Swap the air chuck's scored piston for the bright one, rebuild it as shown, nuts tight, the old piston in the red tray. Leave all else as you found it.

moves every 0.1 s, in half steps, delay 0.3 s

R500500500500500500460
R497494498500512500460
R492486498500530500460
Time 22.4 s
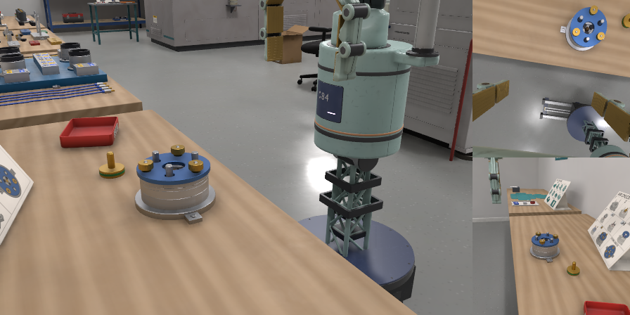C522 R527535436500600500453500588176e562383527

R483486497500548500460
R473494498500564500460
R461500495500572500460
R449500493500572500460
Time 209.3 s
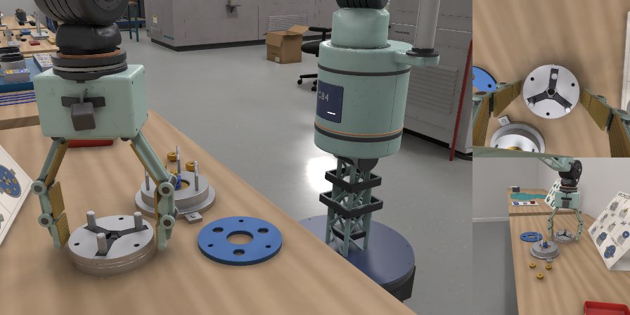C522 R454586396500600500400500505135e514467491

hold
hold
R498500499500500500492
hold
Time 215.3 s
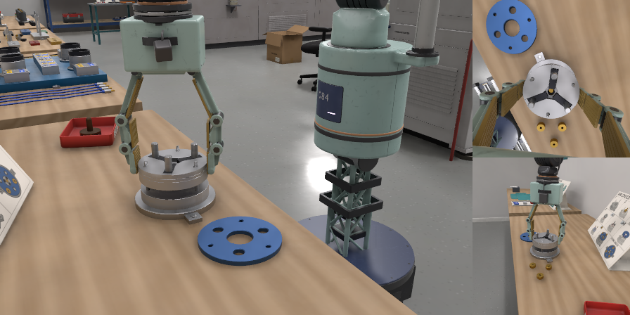C522 R472575436500600500400500505119e523416513

R500504500
R500504500
R500504500
R500500500
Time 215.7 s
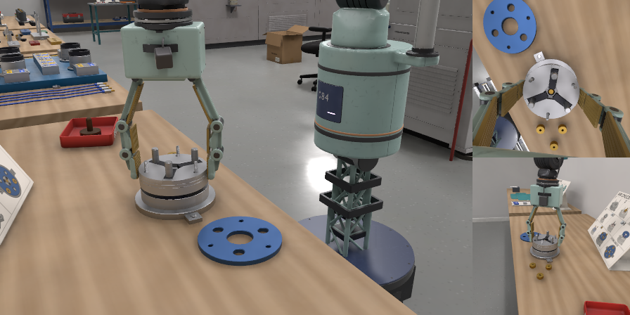C522 R472577437500600500400500505119e523417512

hold
hold
hold
hold
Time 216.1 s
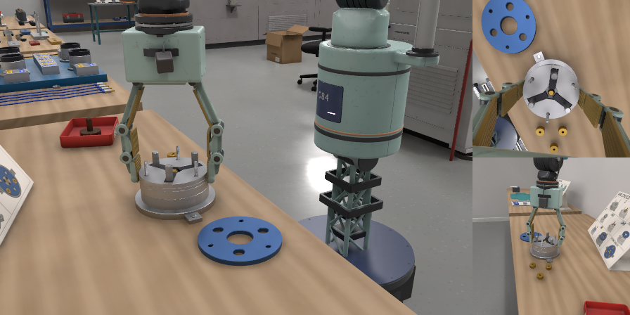C522 R472578436500600500400500505119e523418511

hold
R500494500
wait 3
R500500500500500500517
hold
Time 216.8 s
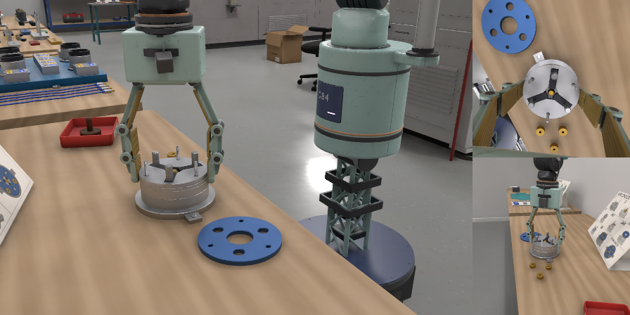C522 R472578436500600500400500505119e523418511

hold
hold
hold
hold
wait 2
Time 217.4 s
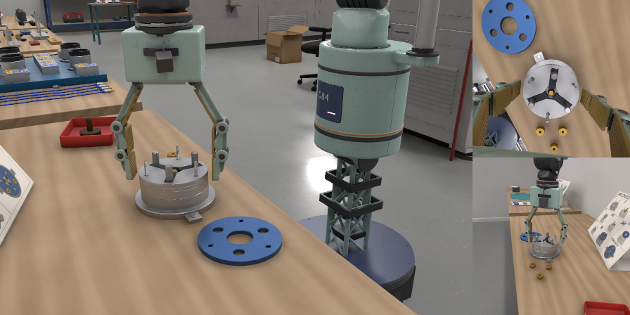C522 R472578436500600500400500505136e523418511

R499488502
R499472502
R500444500
R501426498500500500508
R503428499
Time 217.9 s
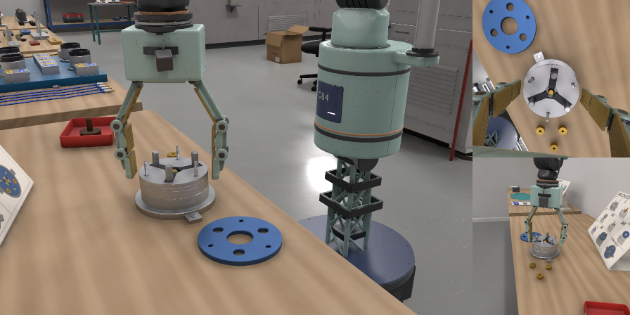C522 R472577437500600500400500505136e523418512

R505446491
R521474473
R541492450
R562500427
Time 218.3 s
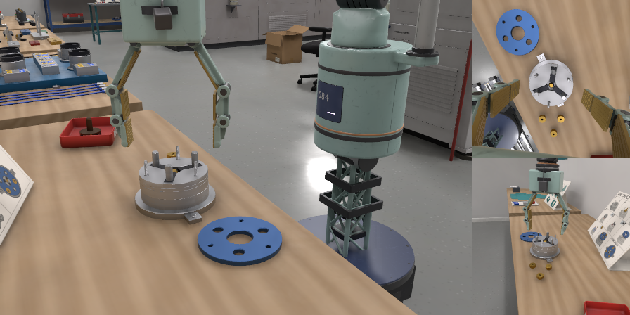C522 R472562436500600500400500505144e526410516

R572502410
R579502403
R578504404
R566518421
